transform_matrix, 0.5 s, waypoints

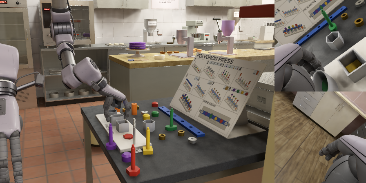R 620 59 124, 0 0 -100, 100 0 0, 96, tips 15 -12 123, 26 105 124, 5 106 125, -16 106 122, -40 102 103. L 216 395 39, -1 1 -100, 1 -100 -1, 49, tips 15 -14 124, 23 -80 125, 5 -76 126, -12 -43 56, -28 -40 50. Base. Camera 1143 117 397, -90 35 -25, 37 93 0
right matrix: 0.001 1.000 0.000 0.620 1.000 -0.001 0.000 0.059 0.000 0.000 -1.000 0.124; gripper: 0.096; thumb: 0.015 -0.012 0.123; index: 0.026 0.105 0.124; middle: 0.005 0.106 0.125; ring: -0.016 0.106 0.122; little: -0.040 0.102 0.103
left matrix: 1.000 0.006 -0.009 0.216 0.006 -1.000 0.006 0.395 -0.009 -0.006 -1.000 0.039; gripper: 0.049; thumb: 0.015 -0.014 0.124; index: 0.023 -0.080 0.125; middle: 0.005 -0.076 0.126; ring: -0.012 -0.043 0.056; little: -0.028 -0.040 0.050
base: 0.000 0.000 0.000

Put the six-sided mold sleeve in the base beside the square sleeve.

right matrix: 0.000 1.000 0.000 0.620 1.000 0.000 0.000 0.059 0.000 0.000 -1.000 0.124
left matrix: 1.000 0.019 -0.008 0.225 0.019 -1.000 0.005 0.409 -0.008 -0.005 -1.000 0.076; gripper: 0.067; thumb: 0.015 -0.005 0.124; index: 0.024 -0.087 0.125; middle: 0.005 -0.088 0.126; ring: -0.012 -0.041 0.064; little: -0.028 -0.038 0.058
